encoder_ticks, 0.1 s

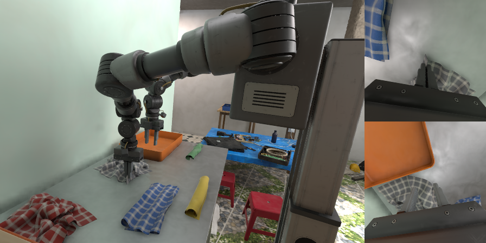R joints 90 8 -123 77 -58 7 67, 567 -123 121, 0 0 -100, -100 -6 0, 41. L joints 77 4 -117 69 -59 -3 84, 536 84 37, 0 0 -100, 96 29 0, 2. Torso joints 835. Base. Camera 34 686 452, 40 -89 -21, -90 -43 8
3075,2144,648,2924,1392,2131,2815,41,2925,2096,715,2831,1377,2019,3005,2,835,0,0,2048

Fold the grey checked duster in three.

3075,2144,648,2924,1392,2131,2815,41,2931,2114,708,2855,1384,2016,2974,0,835,0,0,2048
